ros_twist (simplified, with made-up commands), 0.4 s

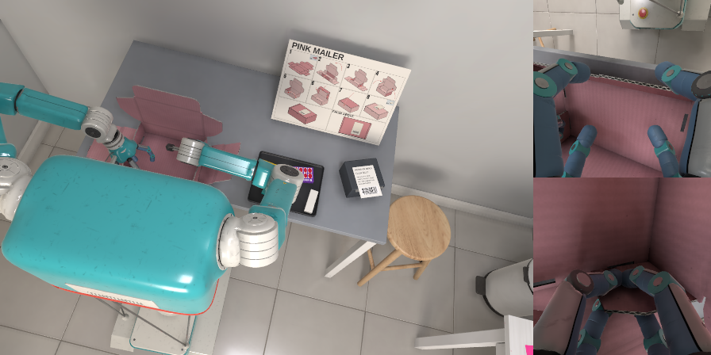R 410 -49 36, 45 -1 -89, 63 -70 32, 4, tips 0 -8 123, 7 0 122, 0 9 123, -8 0 122. L 288 121 96, -10 -41 -91, -71 67 -22, 76, tips 0 45 123, 44 0 123, 0 -45 123, -45 0 123. Base. Camera -205 -261 1256, 43 -2 -90, 18 -98 10

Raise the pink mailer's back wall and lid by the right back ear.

right_twist: {linear: {x: 0.000, y: 0.000, z: 0.000}, angular: {x: 0.00, y: 0.00, z: 0.00}}
right_gripper: {position: 0.000}
right_thumb: {thumb_x: 0.000, thumb_y: 0.000, thumb_z: 0.000}
right_index: {index_x: 0.000, index_y: 0.000, index_z: 0.000}
right_middle: {middle_x: 0.000, middle_y: 0.000, middle_z: 0.000}
right_ring: {ring_x: 0.000, ring_y: 0.000, ring_z: 0.000}
left_twist: {linear: {x: 0.062, y: 0.057, z: 0.079}, angular: {x: -1.18, y: 0.00, z: 0.08}}
left_gripper: {position: 0.076}
left_thumb: {thumb_x: 0.000, thumb_y: 0.000, thumb_z: 0.000}
left_index: {index_x: 0.000, index_y: 0.000, index_z: 0.000}
left_middle: {middle_x: 0.000, middle_y: 0.000, middle_z: 0.000}
left_ring: {ring_x: 0.000, ring_y: 0.000, ring_z: 0.000}
cmd_vel: {linear: {x: 0.000, y: 0.000}, angular: {z: 0.000}}
